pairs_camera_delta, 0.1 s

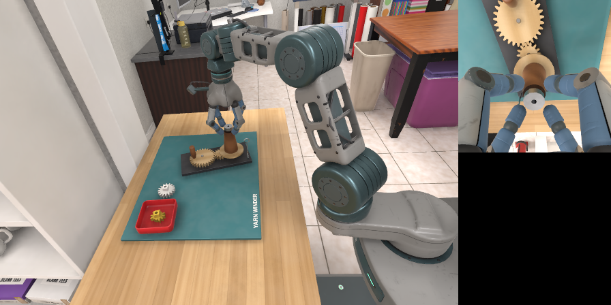R -3 -86 859, 11 77 62, 76 -46 45, 43, tips 0 -31 157, 30 0 157, 0 30 157, -30 0 157. Base. Camera 607, -10 -78 -62

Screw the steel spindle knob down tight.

position x=+0 y=+0 z=+0 rotation rx=+0.0 ry=+0.1 rz=+0.1 grip=+18 thumb thumb_x=+0 thumb_y=-9 thumb_z=+0 index index_x=+9 index_y=+0 index_z=+1 middle middle_x=+0 middle_y=+9 middle_z=+0 ring ring_x=-9 ring_y=+0 ring_z=+0 | base forward=+0 left=+0 turn_left=+0.0
